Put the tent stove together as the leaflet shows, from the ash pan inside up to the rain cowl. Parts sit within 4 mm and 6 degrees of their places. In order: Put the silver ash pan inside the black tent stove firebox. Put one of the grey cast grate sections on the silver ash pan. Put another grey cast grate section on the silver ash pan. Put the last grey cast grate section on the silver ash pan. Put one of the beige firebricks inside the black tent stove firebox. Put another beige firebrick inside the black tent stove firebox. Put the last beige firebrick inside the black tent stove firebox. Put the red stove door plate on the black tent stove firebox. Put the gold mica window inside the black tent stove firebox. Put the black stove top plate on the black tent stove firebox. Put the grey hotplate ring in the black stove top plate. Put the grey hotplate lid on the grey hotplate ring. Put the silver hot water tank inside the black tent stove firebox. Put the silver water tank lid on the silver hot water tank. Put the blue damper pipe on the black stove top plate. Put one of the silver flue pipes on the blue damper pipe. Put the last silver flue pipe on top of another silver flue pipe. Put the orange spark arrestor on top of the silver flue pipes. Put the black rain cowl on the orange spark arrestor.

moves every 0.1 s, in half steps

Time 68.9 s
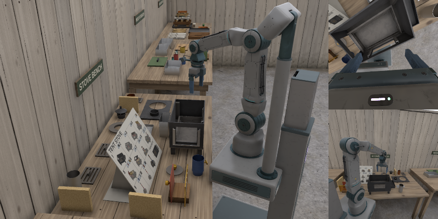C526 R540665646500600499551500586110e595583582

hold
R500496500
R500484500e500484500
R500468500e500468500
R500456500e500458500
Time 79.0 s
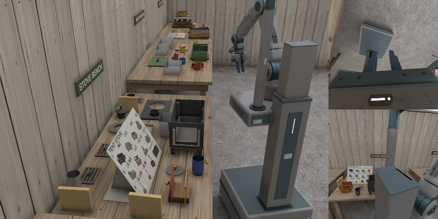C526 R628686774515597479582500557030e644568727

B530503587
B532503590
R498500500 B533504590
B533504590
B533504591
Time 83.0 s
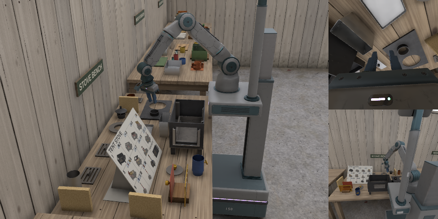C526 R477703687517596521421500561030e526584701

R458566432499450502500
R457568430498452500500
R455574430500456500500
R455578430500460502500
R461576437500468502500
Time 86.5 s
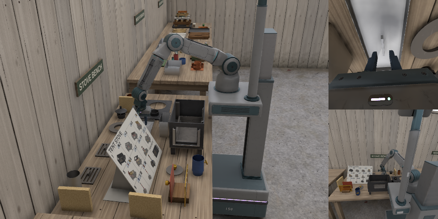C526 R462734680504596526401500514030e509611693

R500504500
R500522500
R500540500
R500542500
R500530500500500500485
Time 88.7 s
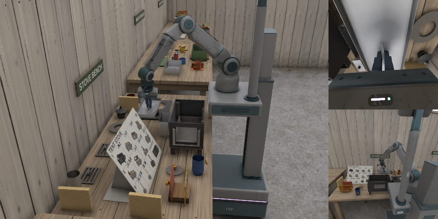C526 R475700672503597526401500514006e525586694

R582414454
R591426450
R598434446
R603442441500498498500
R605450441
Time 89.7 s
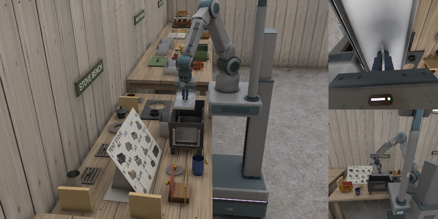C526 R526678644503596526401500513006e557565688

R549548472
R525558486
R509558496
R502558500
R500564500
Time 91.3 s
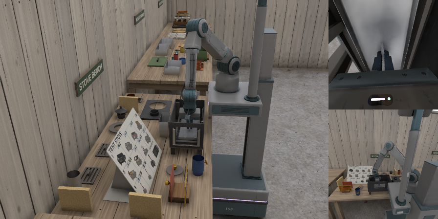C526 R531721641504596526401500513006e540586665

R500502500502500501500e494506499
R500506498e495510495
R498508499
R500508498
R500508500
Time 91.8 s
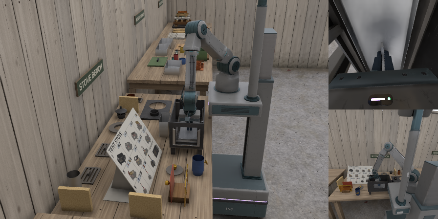C526 R531723641503596527401500513006e539588664

R500508500
R500508500
R500508500
R500508500
R500510500
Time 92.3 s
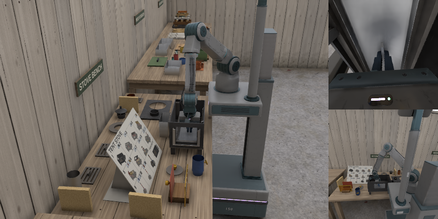C526 R531726641503596527401500513006e538591663

R500510500
R502508500
R502508500
R500508500
hold
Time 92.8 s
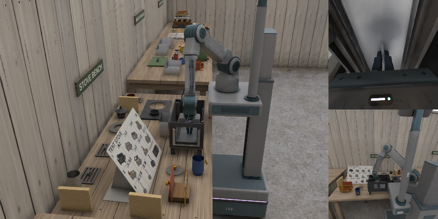C526 R531729641503596527401500513006e537593661

hold
R500498500
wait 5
R500500502500500500510
hold
hold
hold
R500498500
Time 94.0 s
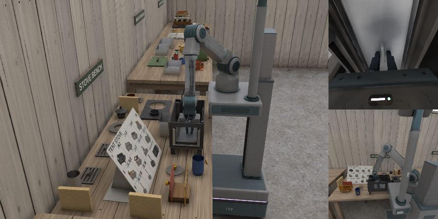C526 R531729641503596527401500513016e537593661

R500496500
R500480500
R499456502
R499428504
R496404511
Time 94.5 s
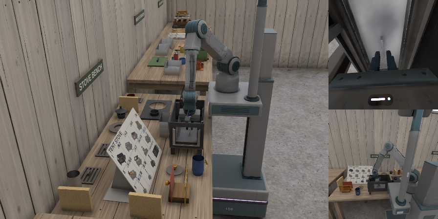C526 R531720641503596527401500513016e540586666

R494394518500500500532
R492402528
R489412540500500500500
R485418551
R480426564498500500500
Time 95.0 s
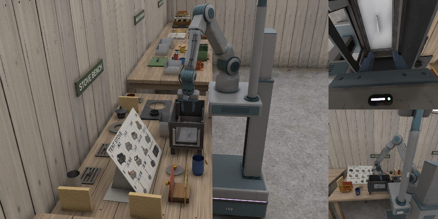C526 R528694650503596526401499513048e551570684

R476440573
R468454585498502500500
R463466597498502499500
R459478606496500499500
R455488609496500501500
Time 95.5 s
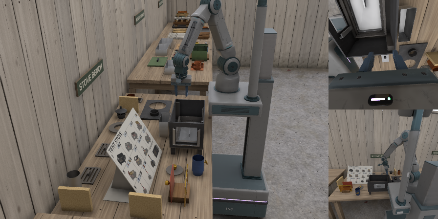C526 R520683674503597523401500514048e562561700

R451500610496500501500
R448510613496500501500
R445518615494500501500
R441524616494500501500
R438530613494500501500
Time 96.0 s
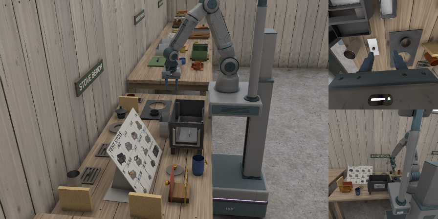C526 R506686704503598517401501514048e559562711

R437534611494500501500
R435538609494500501500
R435540608494500501500
R432542604494500501500
R429544603495500503500
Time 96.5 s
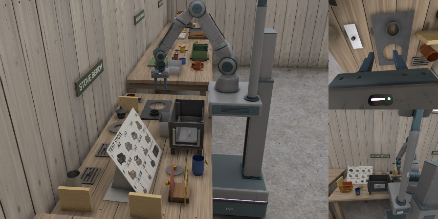C526 R489696733503599511401501514048e544571727

R427544601495500503500
R424544600494500501500
R424546596494500501500
R421548594496500501500
R419548593496500501500
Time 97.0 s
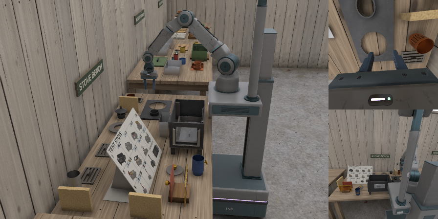C526 R469709760502600505401501514048e530589746

R416548591497500503500
R416550589497500503500
R415554587496500501500
R418556579496500501500
R424556571
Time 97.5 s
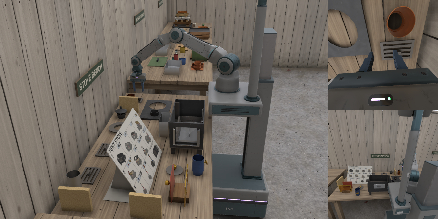C526 R447723785502600501401502513048e518619760

R439552555499500502500
R457546535
R473534517
hold
R496504499
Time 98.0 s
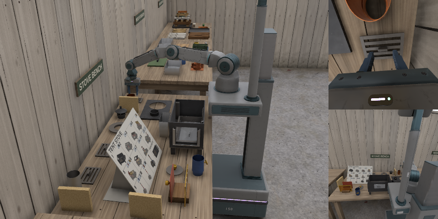C526 R437733794501600500401501513048e512644761

hold
hold
R501514498
R503530497
R502538500
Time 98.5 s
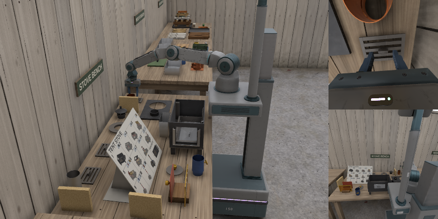C526 R438736793501600500401501513048e512646760

R500532500
R502524500
R500516500
R500508500
hold
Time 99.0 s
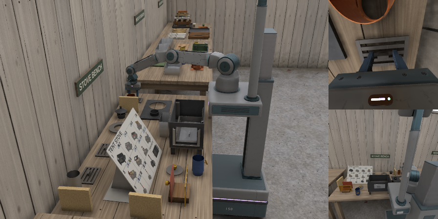C526 R438742793501600500401501513048e512651760

hold
hold
R500500500500500500489
hold
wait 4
R500500500500500500463
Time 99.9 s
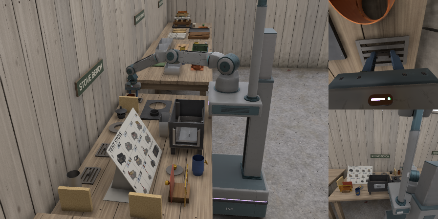C526 R438742793501600500401501513037e512651760

hold
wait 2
R500496500
R500474500
R501446498
R504414493
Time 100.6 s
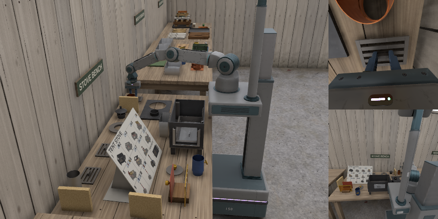C526 R438737793501600500401501513028e512645760

R510396483
R516392470
R523400456
R529412446
R533418439
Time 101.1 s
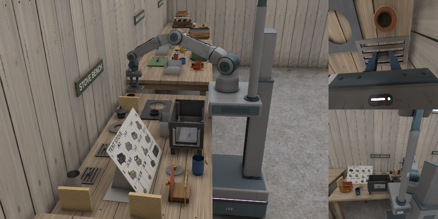C526 R443712784500600501401500513028e518616758

R538424425
R544430414
R550438406
R553444401
R556450395
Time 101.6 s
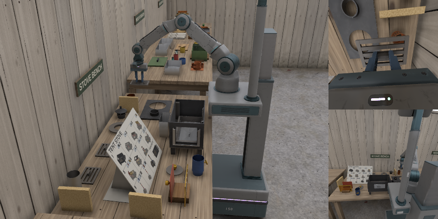C526 R455695761500600501401500514028e529591747

R558456388
R560462386
R560468386
R560474388
R560478388
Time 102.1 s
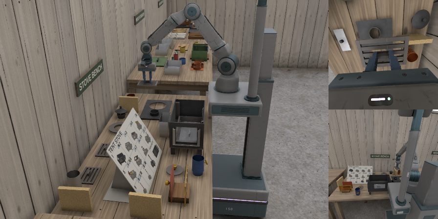C526 R471686731501600501401500514028e540574732

R560480386
R561482383
R561486383
R562488385
R560488386
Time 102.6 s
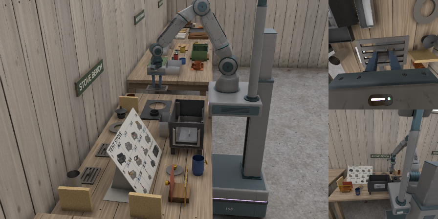C526 R487682700501600501401500514028e550566718

R560488386
R562490385
R562492385
R561492383
R562494385
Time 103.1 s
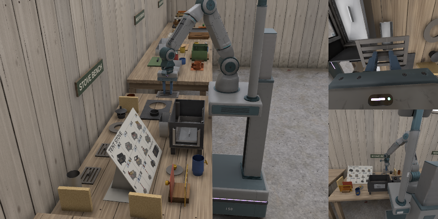C526 R503680669500600501401500514028e556563706

R562496385
R562498385
R562502385
R560504388
R554508397
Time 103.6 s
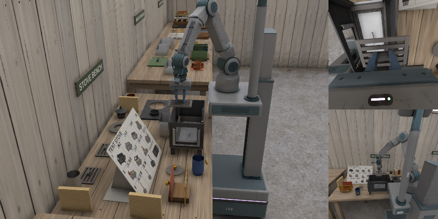C526 R519681638500600502401500514028e555565693

R547512411
R538522432
R527532449
R514542472
R504552491
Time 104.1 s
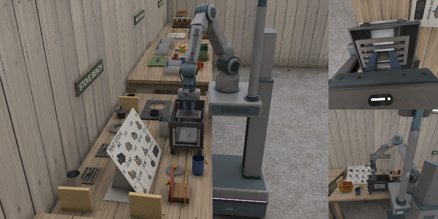C526 R528689621500600501401500514028e551571681

R500564502
R500572502
R500578502
R500576502
R500560502
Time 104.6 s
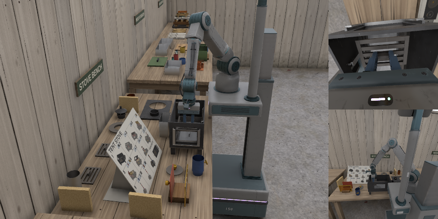C526 R528709621500600501401500514028e544580671

R500540500
R500518502
R500502502
hold
hold
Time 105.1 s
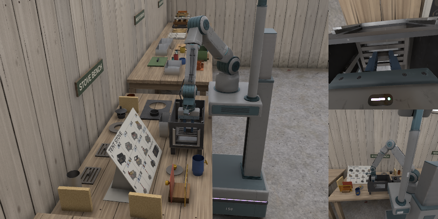C526 R528715621500600501401500514028e542583668

R500498500500498500500
R501500498
R503502495
R503504495
R501506498
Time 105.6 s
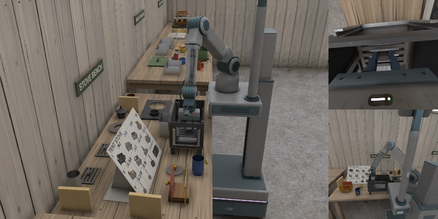C526 R528716620500600501401500513028e542584667

R500508500
R498508500
R498508500
R500508500
R500508500
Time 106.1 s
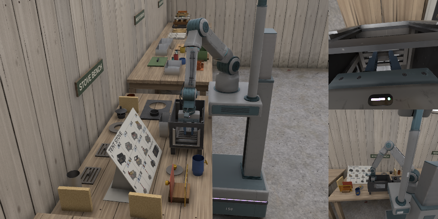C526 R528719620500600501401500513028e541586665

R500508498
R500508498
R500508500
R500506502
R500506502
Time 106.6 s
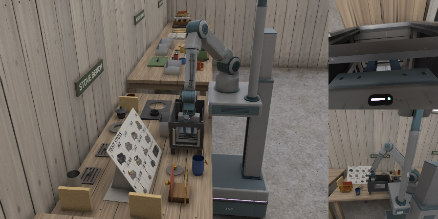C526 R528721620500600501401500513028e540588663

R502504500
hold
hold
hold
R500498500
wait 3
R500500500500500500510
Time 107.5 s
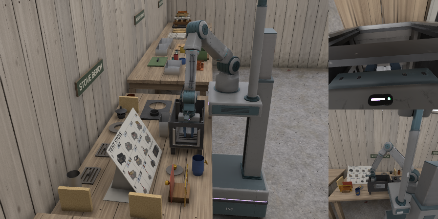C526 R528722620500600501401500513028e540588663

hold
hold
R500500502
hold
R500498502
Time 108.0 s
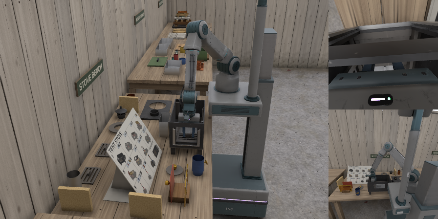C526 R528722620500600501401500513038e540588663

R500486500
R500462500
R499436504
R497416513500502500500
R496410528502504500492
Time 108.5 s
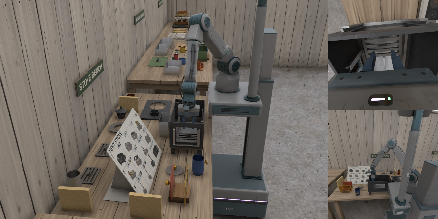C526 R527707622500600501401500514037e544581670

R494416553502510500500
R489428578504516499500
R485442602506524499500
R481454615507532496500
R483466621509538496500
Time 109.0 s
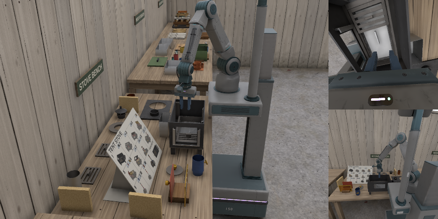C526 R524691646502600506406500535030e554567689

R484476625511540495500
R484484625511542495500
R483490623509544494500
R483494623509546494500
R484498625509544494500
